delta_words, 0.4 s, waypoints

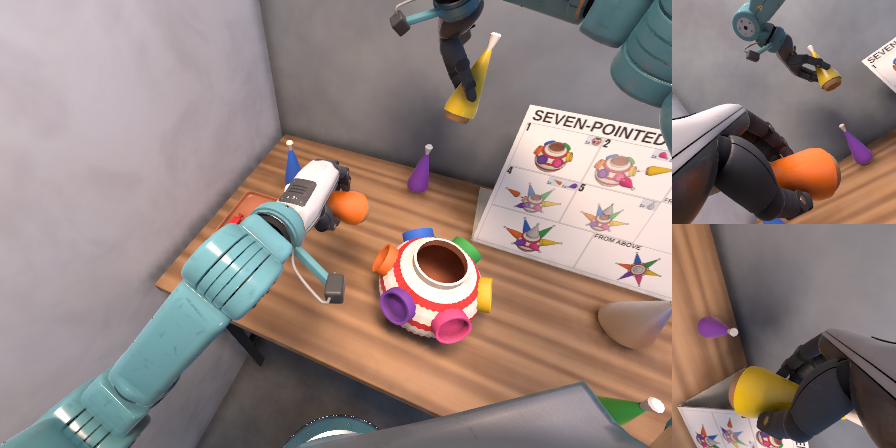R 234 268 507, 46 79 -41, 19 36 91, 37, tips 15 19 124, 21 73 125, 4 68 125. L 4 337 308, 32 80 50, -21 58 -79, 37, tips 15 -15 124, 20 -69 125, 5 -66 125. Base. Camera 571, 0 79 61, 100 0 0

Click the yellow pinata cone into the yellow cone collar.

R up 1 close 15t502526493i500482495m500490497 L right 0 tipaway 0 close 15t502480497i500512497m500506498 B506550425
